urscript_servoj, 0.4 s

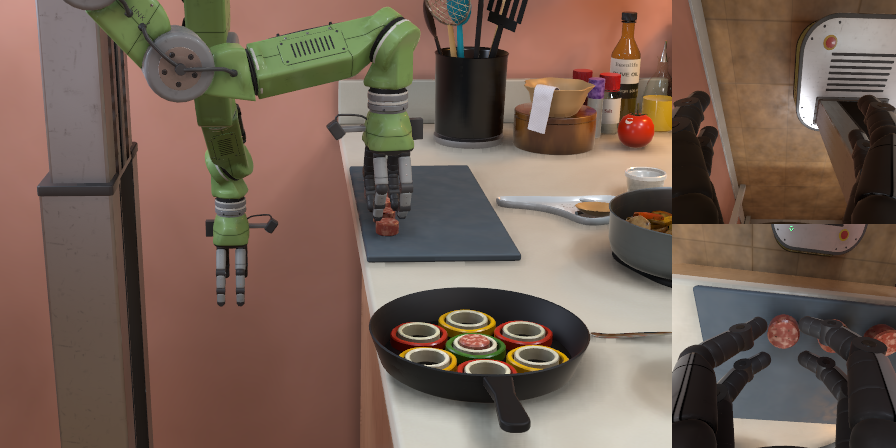R joints -12 -60 89 72 43 -125 -42, 349 -140 969, 1 0 -100, -13 99 0, 27, tips 19 -22 146, 18 21 146, -18 21 147, -18 -21 146. L joints 86 -59 53 55 15 -58 19, 85 284 679, 0 0 -100, 0 -100 0, 126, tips 18 74 147, 18 -74 147, -18 -74 147, -18 74 147. Torso joints 828. Base. Camera 211 -1710 1455, 4 95 -31, 100 -4 0
servoj([-0.2121, -1.0528, 1.5524, 1.2556, 0.7589, -2.1746, -0.7266]) # right
rq_move(200) # right
set_thumb([0.019, -0.022, 0.146]) # right
set_index([0.018, 0.021, 0.146]) # right
set_middle([-0.018, 0.021, 0.147]) # right
set_ring([-0.018, -0.021, 0.146]) # right
servoj([1.5084, -1.0218, 0.9322, 0.9538, 0.2686, -1.0093, 0.3314]) # left
rq_move(0) # left
set_thumb([0.018, 0.074, 0.147]) # left
set_index([0.018, -0.074, 0.147]) # left
set_middle([-0.018, -0.074, 0.147]) # left
set_ring([-0.018, 0.074, 0.147]) # left
set_torso([0.828])
set_base([0.000, 0.000, 0.0000])

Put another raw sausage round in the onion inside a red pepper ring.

servoj([-0.2097, -1.0374, 1.5291, 1.2490, 0.7452, -2.1518, -0.7426]) # right
rq_move(201) # right
servoj([1.5077, -1.0218, 0.9323, 0.9539, 0.2684, -1.0093, 0.3323]) # left
